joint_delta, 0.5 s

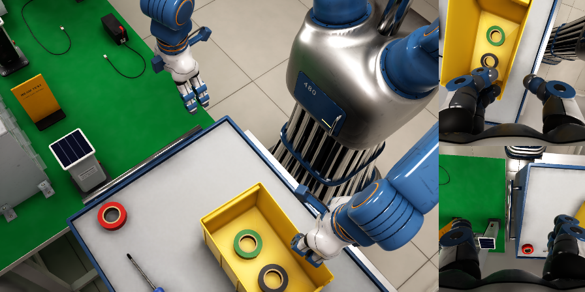R joints -14 36 -4 82 -19 67 -72, 535 -132 1152, 0 0 -100, 0 100 0, 115, tips 0 -72 116, 15 70 117, -15 70 117. L joints 15 31 3 77 -6 70 7, 530 290 1159, 3 -28 -96, -95 -29 5, 34, tips 0 28 115, 15 -28 117, -15 -28 117. Torso joints 278. Camera 810 370 1913, -29 -37 -88, -79 61 0

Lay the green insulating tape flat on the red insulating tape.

L531542549448503550312501t500502501i500501500m500501500
